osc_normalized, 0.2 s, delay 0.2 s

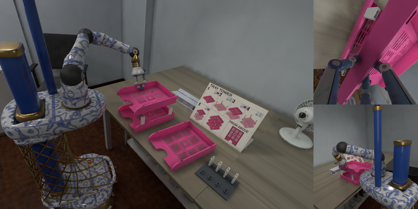R 503 115 180, 5 -46 -89, 13 -88 46, 10, tips 0 -24 148, 5 3 147, -7 4 147. Base. Camera 47 -951 822, 41 72 -56, 89 -44 10

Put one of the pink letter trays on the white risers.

[0.000, 0.000, 0.000, 0.000, 0.000, 0.000, 1.00, 0.000, 0.000, 0.000, 0.000, 0.000, 0.000, 0.000, 0.000, 0.000, 0.000, 0.000, 0.000]
